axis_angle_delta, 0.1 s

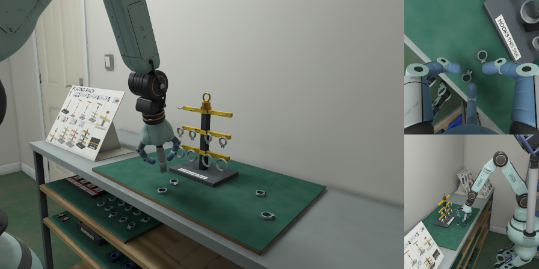R 447 123 85, 30 12 -95, 41 -91 1, 40, tips 0 -28 133, 24 14 133, -24 14 132. Base. Camera -63 -444 356, 75 62 -23, 64 -77 4

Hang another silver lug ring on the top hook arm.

position: -1.4 -1.6 -1.7; rotation: 0.07 0.55 -0.83 21.6; gripper: 3.9; index: 0.0 0.0 0.0; middle: -0.1 0.0 -0.1
base: 0.0 0.0 0.0
